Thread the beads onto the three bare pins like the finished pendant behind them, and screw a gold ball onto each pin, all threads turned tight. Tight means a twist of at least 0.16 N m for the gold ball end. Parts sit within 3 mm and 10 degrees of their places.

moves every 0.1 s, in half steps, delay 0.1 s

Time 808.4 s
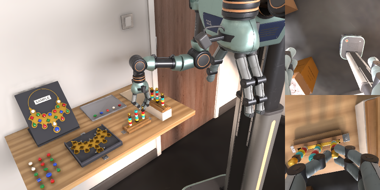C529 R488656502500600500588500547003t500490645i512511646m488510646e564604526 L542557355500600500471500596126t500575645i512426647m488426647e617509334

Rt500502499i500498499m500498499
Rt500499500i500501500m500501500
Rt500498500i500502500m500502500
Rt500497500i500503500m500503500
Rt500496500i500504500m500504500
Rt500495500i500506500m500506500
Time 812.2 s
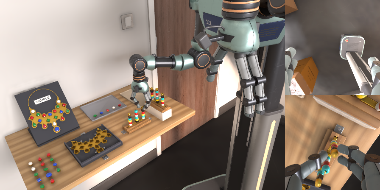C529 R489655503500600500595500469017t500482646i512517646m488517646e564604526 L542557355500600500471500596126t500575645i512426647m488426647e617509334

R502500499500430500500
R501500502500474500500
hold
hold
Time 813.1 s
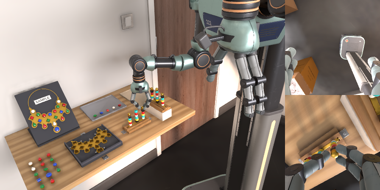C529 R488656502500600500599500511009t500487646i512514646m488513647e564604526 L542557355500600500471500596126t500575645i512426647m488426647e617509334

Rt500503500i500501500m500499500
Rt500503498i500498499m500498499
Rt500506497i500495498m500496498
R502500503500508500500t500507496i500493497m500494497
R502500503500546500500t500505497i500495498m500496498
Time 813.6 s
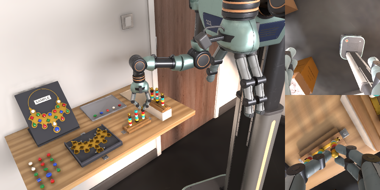C529 R488656502500600500599500510005t500490645i512513646m488511646e564604526 L542557355500600500471500596126t500575645i512426647m488426647e617509334

R502500506498590501500t500505498m500496499
R502500506498612501500i500495499
R502500506500616500500t500506498m500496499
R504500505500614500500t500507497i500494498
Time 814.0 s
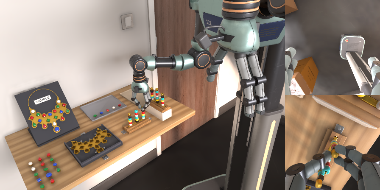C529 R489656503500600500586500450004t500490645i512512646m488510646e565604526 L542557355500600500471500596126t500575645i512426647m488426647e617509334

R504500505500618500500m500495498
R504500505500616500500t500508497
R504500502500616500500i500494498
R504500502500616500500
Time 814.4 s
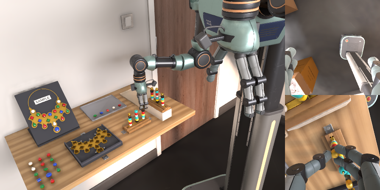C529 R489656503500600500520500402003t500490645i512512646m488509646e565604527 L542557355500600500471500596126t500575645i512426647m488426647e617509334

R506500501500618500500
R506500501500618500500
R504500499500616500500
R503500500500614500500
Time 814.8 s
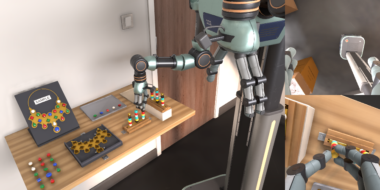C529 R490656503500600501432501427003t500490645i512512646m488509646e566604526 L542557355500600500471500596126t500575645i512426647m488426647e617509334

R502500499498616501500
R502500499498616501500
R502500499500618500500
R502500499500614500500
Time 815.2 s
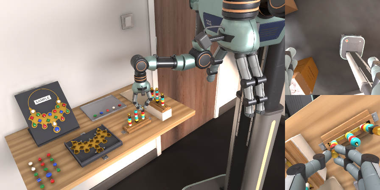C529 R490656503500600500400500492003t500490645i512512646m488509646e566604526 L542557355500600500471500596126t500575645i512426647m488426647e617509334

R499500498500616500500
R499500498500614500500
R499500498500616500500
R498500501500618500500
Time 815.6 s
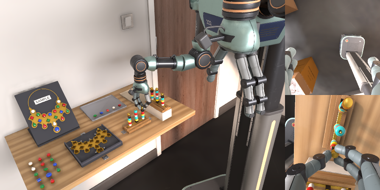C529 R490656502500600500427500569003t500490645i512512646m488509646e566604525 L542557355500600500471500596126t500575645i512426647m488426647e617509334

R498500501500616500500
R498500501500614500500
R500498503500616500500
R498498504500618500500
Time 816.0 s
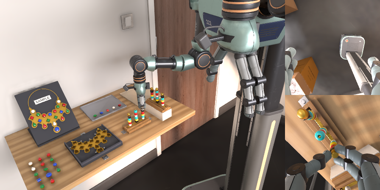C529 R489656501500600500503500600003t500490645i512512646m488509646e565604525 L542557355500600500471500596126t500575645i512426647m488426647e617509334

R498500504500614500500
R498500504501616502500
R499498506501606502500
R501498504498570501500
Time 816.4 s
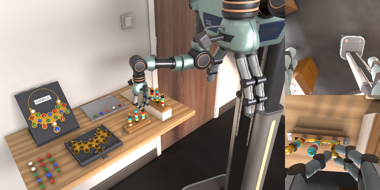C529 R489656502500600500576500565003t500490645i512512646m488509646e564604525 L542557355500600500471500596126t500575645i512426647m488426647e617509334

R500500503498528501500
hold
hold
Rt500506498i500495498m500497499
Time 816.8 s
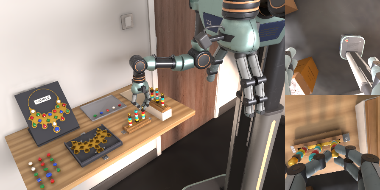C529 R488656502500600500588500547003t500491645i512512646m488509646e564604526 L542557355500600500471500596126t500575645i512426647m488426647e617509334

Rt500502499i500498499m500499499
Rt500499500i500501500m500501500
Rt500498500i500502500m500502500
Rt500497500i500503500m500503500
Rt500496500i500504500m500504500
Rt500494500i500505500m500505500
R502498503i500505500m500505500
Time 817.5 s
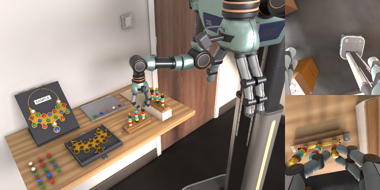C529 R488656502500600500588500547010t500487645i512516646m488513646e564604525 L542557355500600500471500596126t500575645i512426647m488426647e617509334

Ri500501500m500503500
Ri500498500m500501500
R501498502500492500500
R501496502500456500500
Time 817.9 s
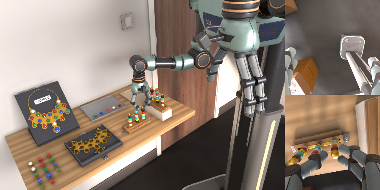C529 R488656502500600500588500547018t500483645i512518646m488517646e565604526 L542557355500600500471500596126t500575645i512426647m488426647e617509334

R503494500500418500500
R504494499500396500500
R506496501500392500500
R504496502500392500500
